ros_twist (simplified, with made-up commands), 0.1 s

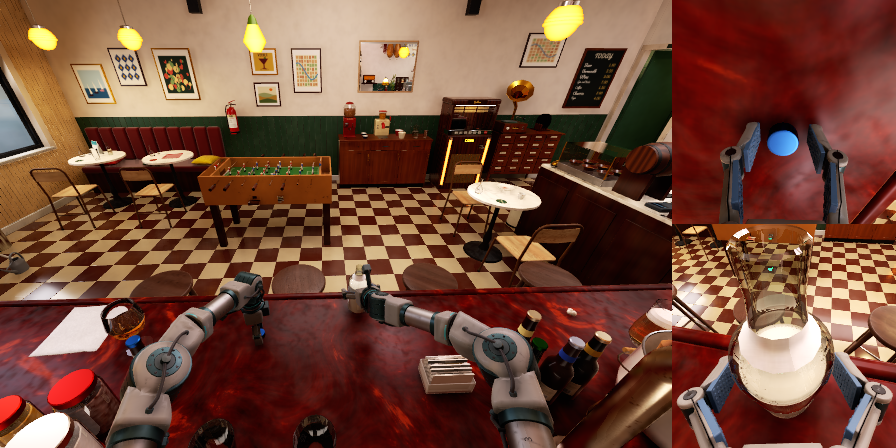R 779 -113 86, 84 20 -50, 23 -97 0, 96. L 663 228 13, 0 0 -100, 98 20 0, 53. Base. Camera 78 -4 776, 86 -4 -51, -4 -100 0

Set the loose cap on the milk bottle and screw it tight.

right_twist: {linear: {x: 0.000, y: 0.000, z: 0.000}, angular: {x: 0.00, y: 0.00, z: 0.00}}
right_gripper: {position: 0.096}
left_twist: {linear: {x: 0.000, y: 0.000, z: 0.000}, angular: {x: 0.00, y: 0.00, z: 0.00}}
left_gripper: {position: 0.053}
cmd_vel: {linear: {x: 0.000, y: 0.000}, angular: {z: 0.00}}
